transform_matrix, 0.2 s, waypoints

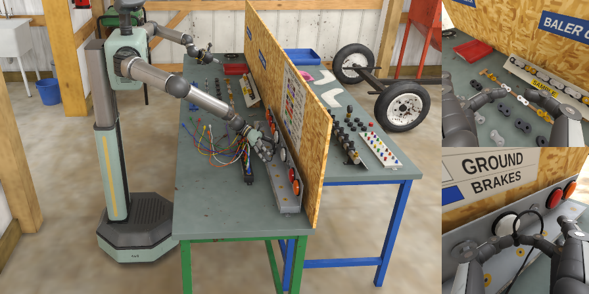R 778 -506 114, 76 -53 -38, -57 -82 1, 7, tips 0 -12 131, 23 78 145, 0 13 132, -23 81 144. L 562 516 227, 73 50 -47, 57 -82 1, 25, tips 0 23 129, 23 -102 129, 0 -20 131, -23 -103 129. Base. Camera 429 -2123 1057, 5 87 -49, 100 -5 0
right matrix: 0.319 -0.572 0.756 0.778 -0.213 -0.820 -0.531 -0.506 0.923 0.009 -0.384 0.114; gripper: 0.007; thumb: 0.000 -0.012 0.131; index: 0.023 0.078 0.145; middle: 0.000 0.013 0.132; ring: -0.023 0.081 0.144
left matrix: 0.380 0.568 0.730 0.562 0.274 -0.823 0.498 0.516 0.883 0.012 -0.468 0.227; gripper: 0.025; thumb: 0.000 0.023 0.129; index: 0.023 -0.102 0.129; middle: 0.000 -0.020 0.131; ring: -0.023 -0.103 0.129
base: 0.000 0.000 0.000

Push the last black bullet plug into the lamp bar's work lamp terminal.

right matrix: 0.326 -0.575 0.751 0.780 -0.224 -0.818 -0.529 -0.510 0.918 0.005 -0.396 0.097; gripper: 0.000; thumb: 0.000 0.012 0.109; middle: 0.000 -0.023 0.099
left matrix: 0.389 0.567 0.726 0.562 0.274 -0.824 0.496 0.516 0.880 0.006 -0.476 0.227; gripper: 0.026; middle: 0.000 -0.020 0.130
